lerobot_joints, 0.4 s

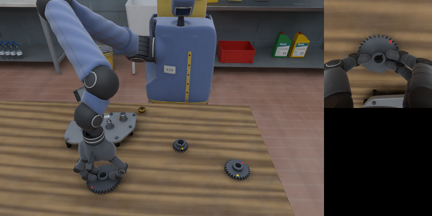R joints 133 25 -135 88 -68 38 -123, 858 -233 876, 0 0 -100, -3 -100 0, 37, tips 0 -30 158, 15 29 160, -15 29 160. Torso joints 382. Base. Camera 1334 2 1546, -79 -7 -61, -8 100 0
{"j1.pos": 132.5, "j2.pos": 24.8, "j3.pos": -135.0, "j4.pos": 87.6, "j5.pos": -67.5, "j6.pos": 38.4, "j7.pos": -122.9, "grip.pos": 24, "thumb_x.pos": 0.0, "thumb_y.pos": -30.4, "thumb_z.pos": 158.3, "index_x.pos": 15.2, "index_y.pos": 28.9, "index_z.pos": 159.9, "middle_x.pos": -15.2, "middle_y.pos": 29.0, "middle_z.pos": 159.8, "t1.pos": 382.0, "forward.pos": 0.0, "left.pos": 0.0, "turn_left.pos": 0.0}

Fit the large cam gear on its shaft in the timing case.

{"j1.pos": 132.4, "j2.pos": 24.9, "j3.pos": -134.9, "j4.pos": 87.7, "j5.pos": -67.4, "j6.pos": 38.3, "j7.pos": -122.8, "grip.pos": 8, "thumb_x.pos": 0.0, "thumb_y.pos": -20.6, "thumb_z.pos": 154.5, "index_x.pos": 15.2, "index_y.pos": 18.3, "index_z.pos": 156.8, "middle_x.pos": -15.2, "middle_y.pos": 18.8, "middle_z.pos": 156.7, "t1.pos": 381.8, "forward.pos": -0.1, "left.pos": 0.1, "turn_left.pos": 0.0}
